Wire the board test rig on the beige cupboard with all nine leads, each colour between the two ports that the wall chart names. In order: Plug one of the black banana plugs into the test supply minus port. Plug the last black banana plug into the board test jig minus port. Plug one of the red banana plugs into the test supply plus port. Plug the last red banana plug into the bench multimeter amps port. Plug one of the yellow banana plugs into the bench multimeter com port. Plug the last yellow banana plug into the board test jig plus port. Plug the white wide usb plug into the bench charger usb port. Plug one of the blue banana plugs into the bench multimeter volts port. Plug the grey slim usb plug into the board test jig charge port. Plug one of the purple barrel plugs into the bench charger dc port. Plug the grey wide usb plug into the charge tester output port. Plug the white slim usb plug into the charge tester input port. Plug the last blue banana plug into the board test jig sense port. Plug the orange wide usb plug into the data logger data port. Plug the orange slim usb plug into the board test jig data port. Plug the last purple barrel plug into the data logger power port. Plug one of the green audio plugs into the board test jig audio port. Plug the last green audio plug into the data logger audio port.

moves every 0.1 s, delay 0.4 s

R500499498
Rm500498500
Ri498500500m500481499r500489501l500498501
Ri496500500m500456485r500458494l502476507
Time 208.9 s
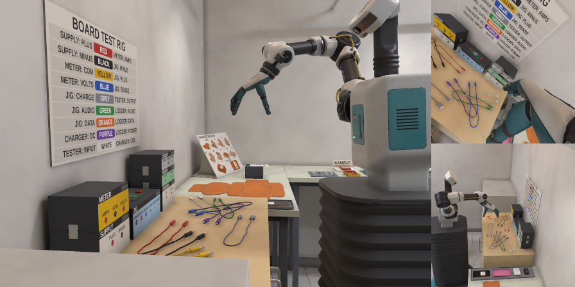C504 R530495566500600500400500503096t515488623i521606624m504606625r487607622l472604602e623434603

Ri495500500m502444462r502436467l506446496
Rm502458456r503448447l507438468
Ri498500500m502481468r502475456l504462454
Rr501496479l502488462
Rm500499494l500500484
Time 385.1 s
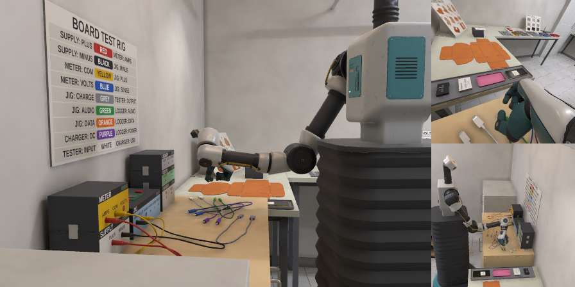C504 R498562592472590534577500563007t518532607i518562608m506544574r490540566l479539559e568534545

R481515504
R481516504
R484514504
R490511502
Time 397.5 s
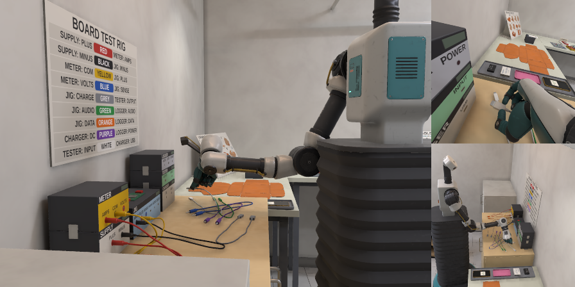C504 R478568580457590511523500597005t518533606i518560608m507545563r490543556l478542551e572535540

hold
Ri501495498
Rt500502498
hold
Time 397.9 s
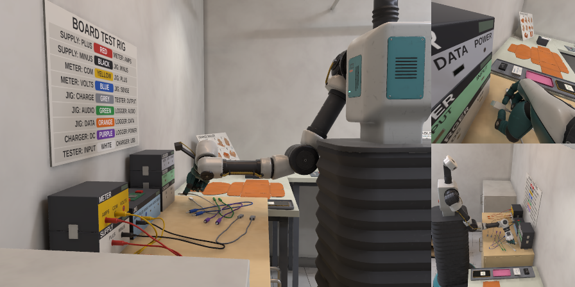C504 R471571578457590506514499599005t518533606i518560608m507545563r490543556l478542551e569534540

hold
R495497500500497501500
R489496501500495503500
R486496502500495503500
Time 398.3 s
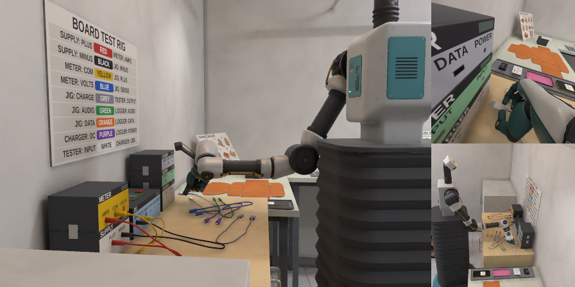C504 R471571578457590506514500599005t517533606i518559608m507545563r490543556l478542551e568534540

R488496501500496503500
R493497500
hold
hold
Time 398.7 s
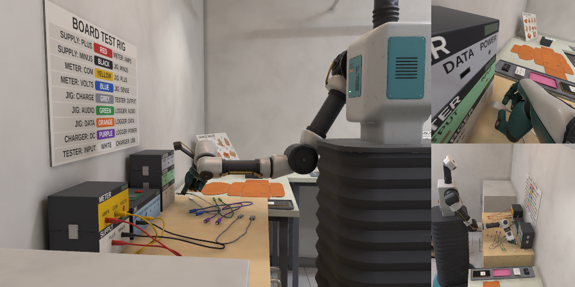C504 R469571578455589505510500600005t518533606i518559608m507545563r490543556l478542551e568533540

hold
hold
hold
hold
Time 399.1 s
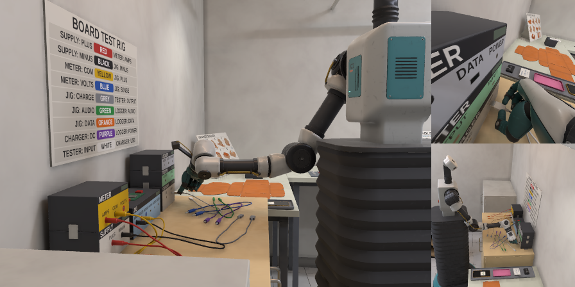C504 R466571579453588503507500600005t518533606i518559608m507545563r490543556l478542551e566533541

R499498500
R497498500t500504497i501493496m500500501r500499501l501499501
R497498500t501507496i502491495
R497498500r499500500l501500500
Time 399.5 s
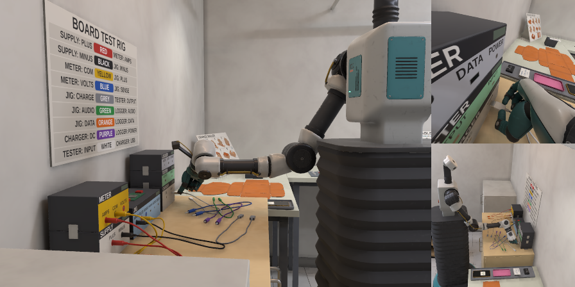C504 R466570579453588503507500600005t518533606i518559608m507545563r490543556l478542551e566533541

R497497499t500510495i502488494m500500499l500500499
R496497499500499499500t501512494i502486492
R495496499499500493500t502514493i503485491
R495494499498500488500t502516492i503483490r500500499
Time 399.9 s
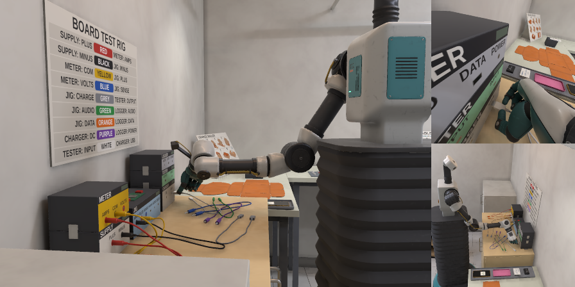C504 R465571579453588503507500600004t518533606i518559608m507545564r490542557l479541552e566532542

R495496498499500496500t503518490i502482488
R498500499501499508500t503520489i504480487
R499504499503499518500
R500504499503500520500t504520488
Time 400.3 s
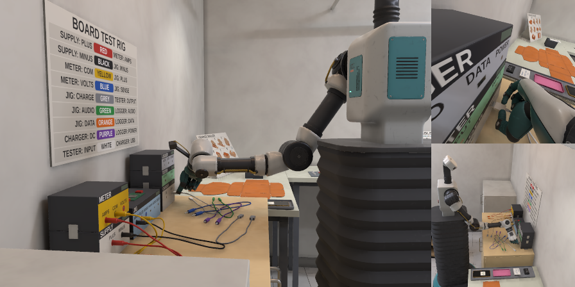C504 R464570579458590503507500600004t517533607i519559608m507545563r489543557l478541551e564531542

R500503498502500515500
hold
Rt503518489i504482488l500501500
Rt503519488i504481487
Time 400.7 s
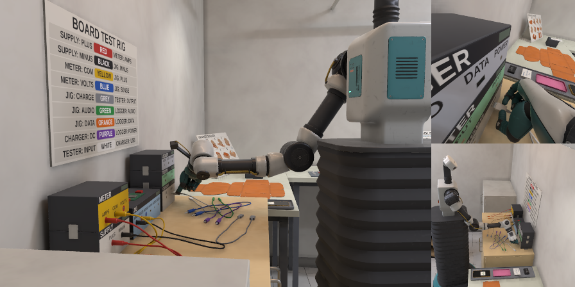C504 R464571579449586504507500600004t516533607i518559609m507545563r490543556l478541551e565531542

Rt503520488
R498497499499500496500
R497494499498500489500t503520488i504480486
R495491499498500482500
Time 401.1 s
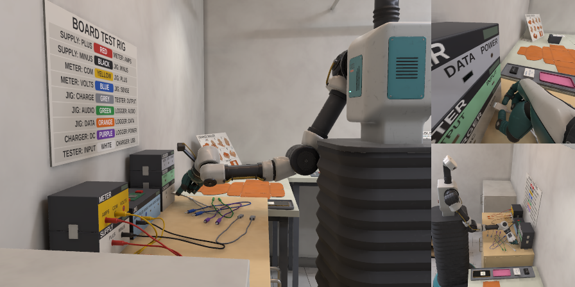C504 R464571579441581505507499600004t517533607i518559609m507545563r490543556l478542551e570534542

R494490499498500479500
hold
R497498499500499501500
R499503499502499514500
